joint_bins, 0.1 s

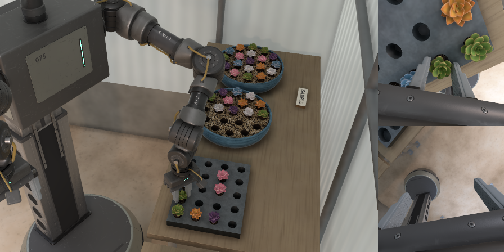R joints -29 142 36 98 -78 42 131, 482 -411 485, 0 0 -100, 0 -100 0, 110. L joints 81 12 -111 86 -66 -8 147, 505 111 53, 0 0 -100, -29 -96 0, 36. Torso joints 821. Base. Camera 1128 -640 1289, -45 57 -69, 77 64 2

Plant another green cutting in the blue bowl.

128 128 128 128 128 128 128 255 130 129 129 131 126 129 130 79 128 128 128 128
